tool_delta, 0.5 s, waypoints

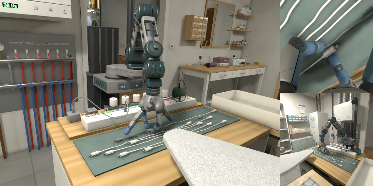R 62 376 747, 0 100 0, -58 0 81, 20, tips 0 -19 157, 124 0 138, 0 19 158, -124 0 138. Base. Camera 1180, 1 28 96, 100 -4 0

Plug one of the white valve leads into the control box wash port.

R500503500500500500501t500499500i500500500m500500500r500500500 B500500500
